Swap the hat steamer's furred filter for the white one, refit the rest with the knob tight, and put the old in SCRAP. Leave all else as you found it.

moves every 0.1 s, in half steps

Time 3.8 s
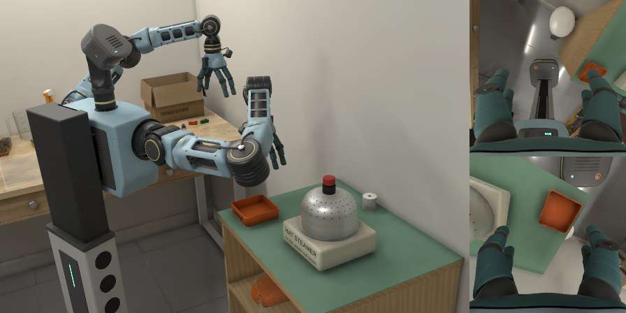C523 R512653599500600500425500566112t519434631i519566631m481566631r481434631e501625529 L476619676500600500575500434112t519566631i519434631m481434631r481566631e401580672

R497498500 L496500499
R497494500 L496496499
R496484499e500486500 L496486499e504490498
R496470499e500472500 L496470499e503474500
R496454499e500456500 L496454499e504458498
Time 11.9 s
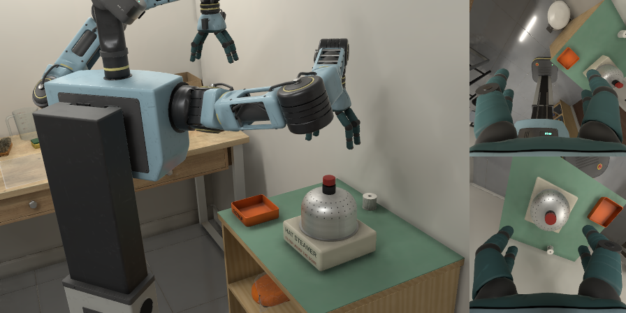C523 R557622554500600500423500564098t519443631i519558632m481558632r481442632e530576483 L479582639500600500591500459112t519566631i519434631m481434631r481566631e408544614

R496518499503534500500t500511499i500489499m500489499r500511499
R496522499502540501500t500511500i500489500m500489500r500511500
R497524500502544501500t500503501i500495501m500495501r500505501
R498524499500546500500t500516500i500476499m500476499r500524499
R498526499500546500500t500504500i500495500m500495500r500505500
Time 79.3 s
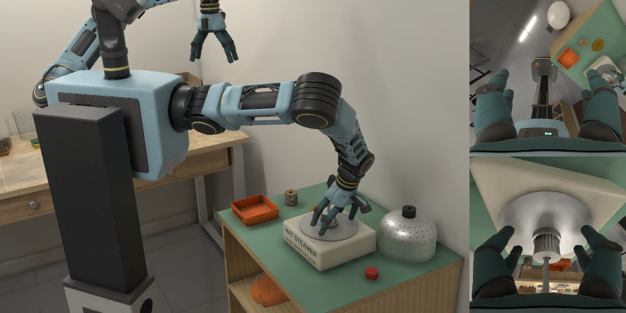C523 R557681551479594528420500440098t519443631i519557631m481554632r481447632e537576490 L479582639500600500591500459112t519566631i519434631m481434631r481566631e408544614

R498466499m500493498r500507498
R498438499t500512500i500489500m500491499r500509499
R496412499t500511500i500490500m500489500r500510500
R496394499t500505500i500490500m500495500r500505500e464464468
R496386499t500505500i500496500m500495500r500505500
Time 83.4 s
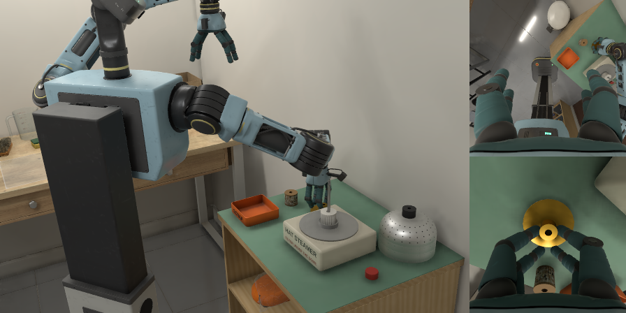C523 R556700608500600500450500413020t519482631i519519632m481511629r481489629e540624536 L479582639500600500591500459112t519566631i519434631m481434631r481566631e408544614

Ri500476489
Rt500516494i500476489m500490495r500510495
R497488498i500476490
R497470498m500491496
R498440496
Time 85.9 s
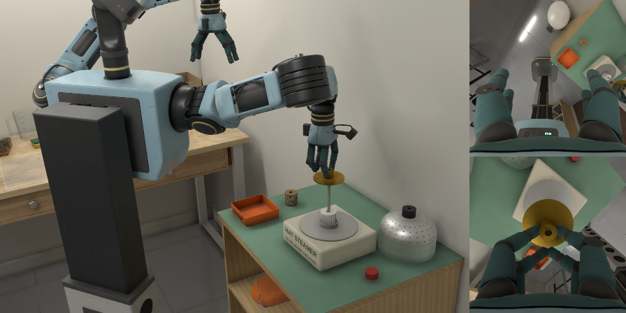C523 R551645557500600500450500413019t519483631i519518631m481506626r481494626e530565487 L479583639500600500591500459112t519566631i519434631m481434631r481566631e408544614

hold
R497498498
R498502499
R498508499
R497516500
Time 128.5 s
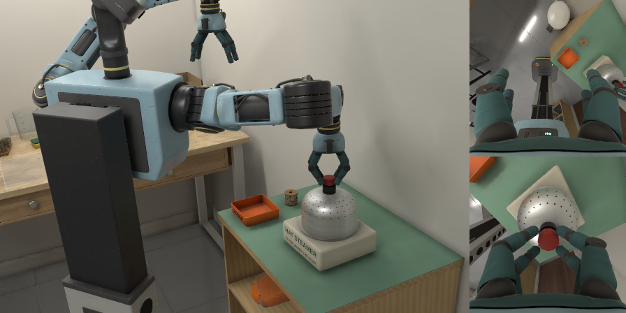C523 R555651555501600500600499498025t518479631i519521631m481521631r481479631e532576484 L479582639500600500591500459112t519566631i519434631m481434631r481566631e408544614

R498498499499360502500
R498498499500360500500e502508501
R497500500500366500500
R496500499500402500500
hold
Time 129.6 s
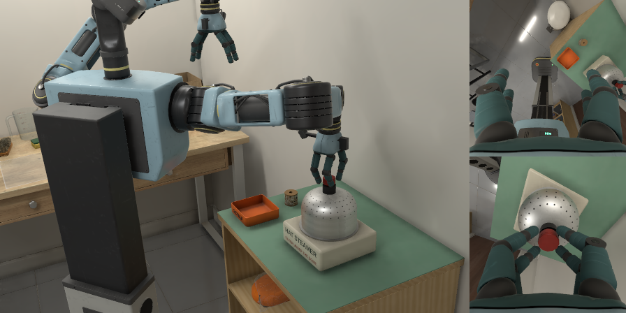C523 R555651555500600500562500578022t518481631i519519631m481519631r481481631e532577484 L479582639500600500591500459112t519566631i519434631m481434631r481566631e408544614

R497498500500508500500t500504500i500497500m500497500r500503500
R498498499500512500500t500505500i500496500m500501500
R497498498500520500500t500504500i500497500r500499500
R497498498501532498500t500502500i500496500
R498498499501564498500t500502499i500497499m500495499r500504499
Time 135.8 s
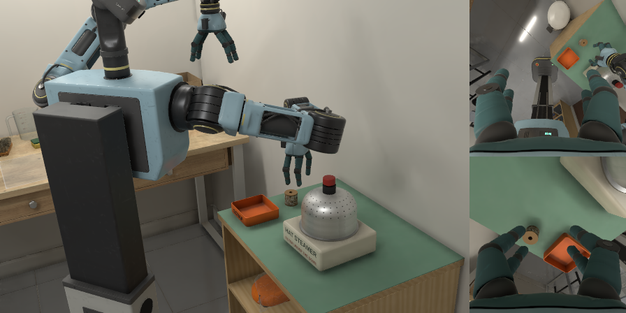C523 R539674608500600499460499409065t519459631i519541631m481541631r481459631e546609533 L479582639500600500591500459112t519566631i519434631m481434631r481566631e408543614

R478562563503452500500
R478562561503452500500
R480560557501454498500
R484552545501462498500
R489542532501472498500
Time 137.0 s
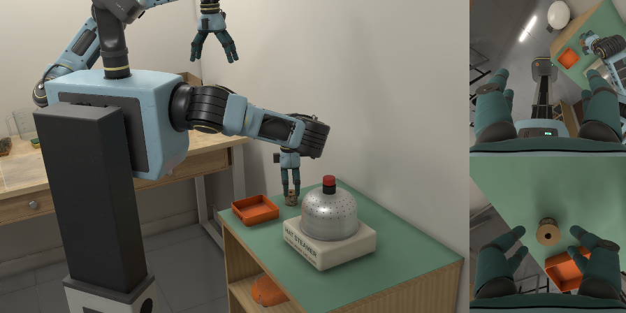C523 R535691623500600500499500400065t519459631i519541631m481541631r481459631e540618548 L479582639500600500591500459112t519566631i519434631m481434631r481566631e408543614

hold
R498498499
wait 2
R498510499t500512500i500488500m500488500r500512500
R498524499502500501500
R500534497t500512500i500488500m500488500r500512500
R498534499t500512500i500488500m500488500r500512500
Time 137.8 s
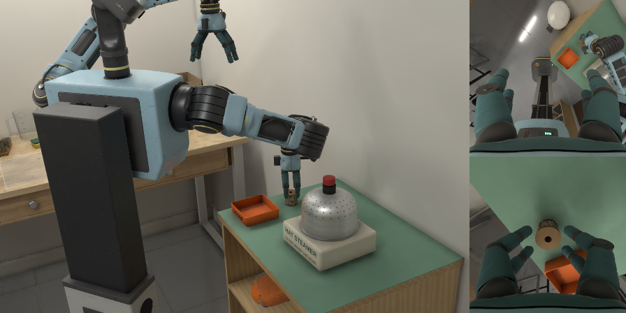C523 R535694622500600500499500400043t519471631i519530631m481530631r481469631e539619548 L479582639500600500591500459112t519566631i519434631m481434631r481566631e408543614

R498526499t500512500i500488500m500487500r500512500
R497518498t500506500i500489500m500489500r500512500
Rt500506500i500495500m500497500r500505500
R497504498t500503499i500499499m500497499r500501499
Rt500506498i500494498m500492497r500506498
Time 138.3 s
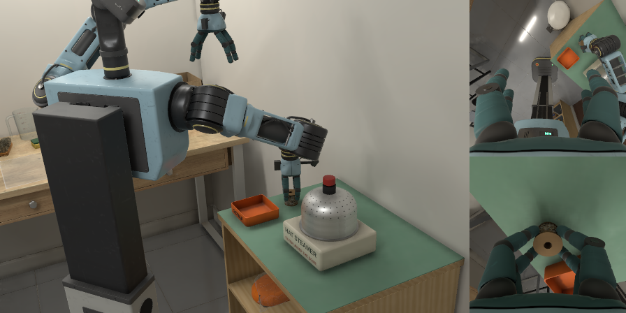C523 R535697622500600500499500400024t519480632i519521631m481521632r481479631e539620549 L479582639500600500591500459112t519566631i519434631m481434631r481566631e408543614

Rt500508497i500488496m500486495r500511496
Rt500509497i500486496m500485495r500513496
hold
R498492499
R497478498
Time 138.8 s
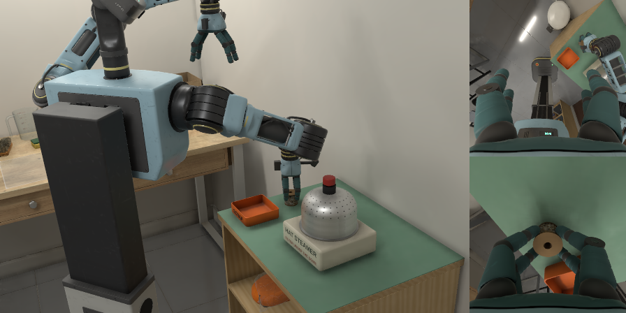C523 R535697622500600500499500400022t519481631i519519631m481520631r481480631e539620549 L479582639500600500591500459112t519566631i519434631m481434631r481566631e408544614

R491456496
R477434488500502500500
R455424477
R431426462500502500500
R409440451500502500500
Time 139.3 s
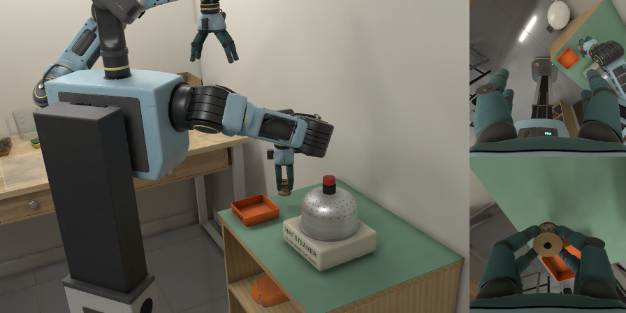C523 R528685619500600501498501400022t519481631i519519631m481520631r481480631e542616545 L479582639500600500591500459112t519566631i519434631m481434631r481566631e408543614

R395458443
R392478441
R394498442499504502500
R409514451
R432524465
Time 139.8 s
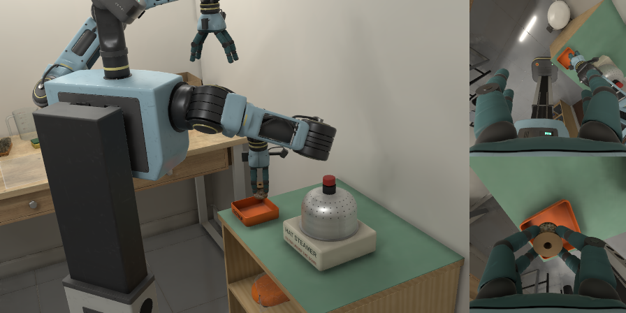C523 R508682608500600501496501400022t519481631i519519631m481520631r481480631e543617540 L479582639500600500591500459112t519566631i519434631m481434631r481566631e408544614

R457524478
R478516489
hold
R495502496
R497500498
hold
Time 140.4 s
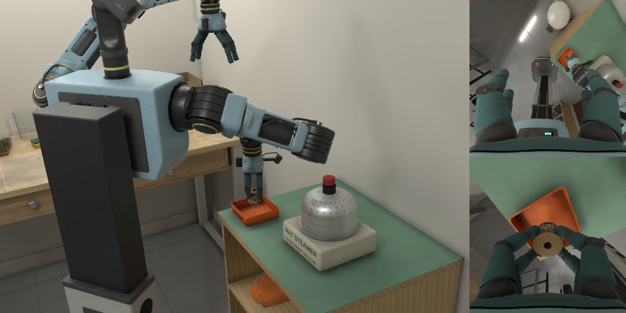C523 R504685606500600501496501400022t519481631i519519631m481520631r481480631e542619540 L479582639500600500591500459112t519566631i519434631m481434631r481566631e408544614

R498502499
R498514499
R498528499
R497542500
R497550500
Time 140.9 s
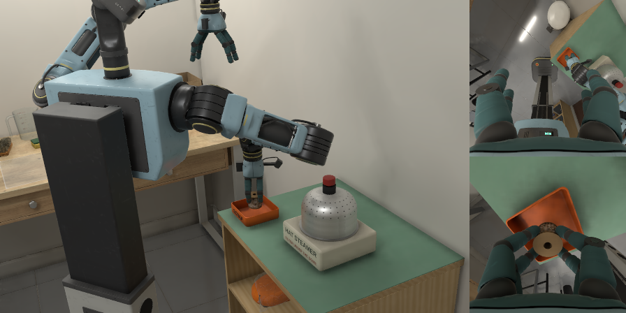C523 R504690606499600500496500400022t519481631i519519631m481520631r481480631e541620540 L479582639500600500591500459112t519566631i519434631m481434631r481566631e408544614

R497546498
R497536498
R498520499
hold
hold
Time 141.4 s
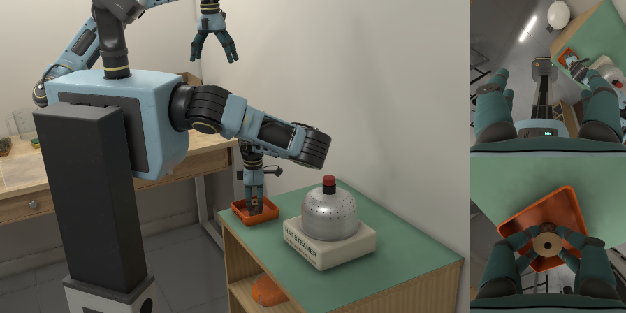C523 R504696606499600500496500400022t519481631i519519631m481520631r481480631e540623540 L479582639500600500591500459112t519566631i519434631m481434631r481566631e408544614

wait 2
R497500498t500504499i500493498m500493498r500506498
Rt500501500i500501500m500501500r500501500
Rt500498500i500502500m500502500r500498500
R498494499t500496500i500504500m500504500r500496500
R498474499t500489500i500510500m500510500r500489500
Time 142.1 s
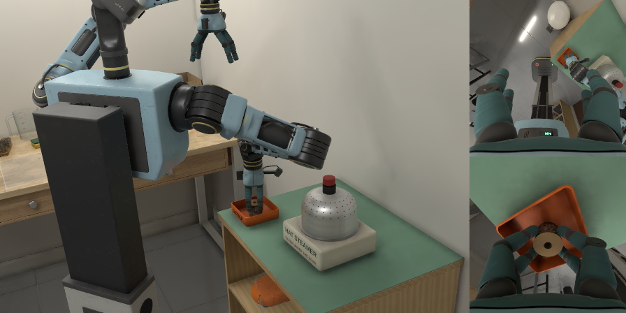C523 R504696606499600501496500400027t519479631i519522631m481522631r481478631e540623540 L479582639500600500591500459112t519566631i519434631m481434631r481566631e408544614

R498448499t499475499i500524499m500524499r500475499
R499414494t499469499i500531499m500531499r500468500
R501386488t500465499i500536499m500535499r500465500
R510372473t500477500i500525500m500525500
R519374457498502499500
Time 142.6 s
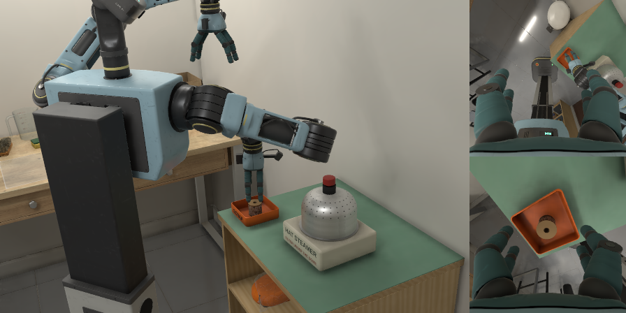C523 R505679605500600501496501400108t519437631i519561631m481561631r481439632e543616538 L479582639500600500591500459112t519566631i519434631m481434631r481566631e408544614

R523394452
R519418457
R511450471
hold
hold
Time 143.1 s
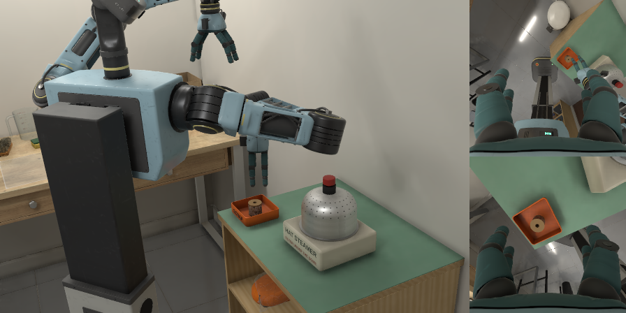C523 R509664597500600501495501400112t519434631i519566631m481566631r481434631e547609531 L479582639500600500591500459112t519566631i519434631m481434631r481566631e408544614

hold
R498498499
hold
hold
hold
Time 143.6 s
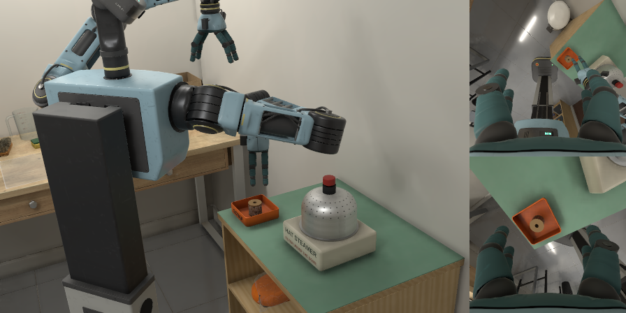C523 R509664597500600500495500400112t519434631i519566631m481566631r481434631e547608531 L479582639500600500591500459112t519566631i519434631m481434631r481566631e408544614

hold
hold
hold
hold
hold
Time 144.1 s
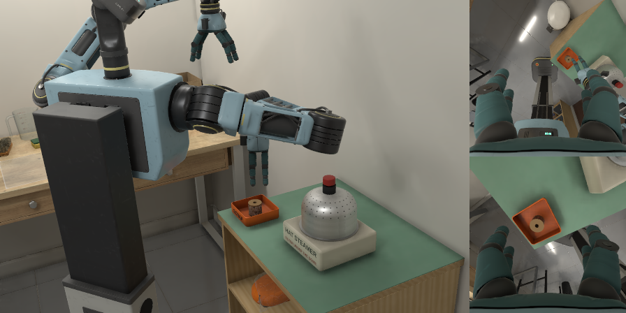C523 R509664597500600500495500400112t519434631i519566631m481566631r481434631e547608531 L479582639500600500591500459112t519566631i519434631m481434631r481566631e408544614

hold
hold
hold
hold
hold
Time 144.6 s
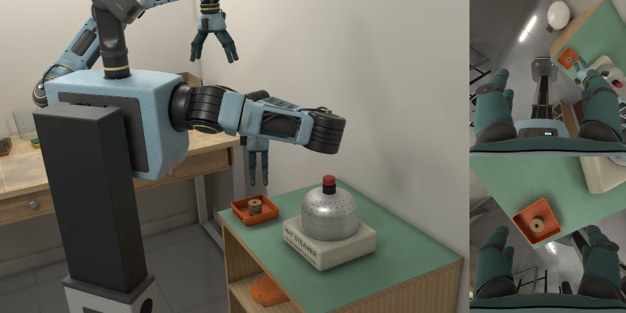C523 R509664597500600500495500400112t519434631i519566631m481566631r481434631e547608531 L479582639500600500591500459112t519566631i519434631m481434631r481566631e408544614

done
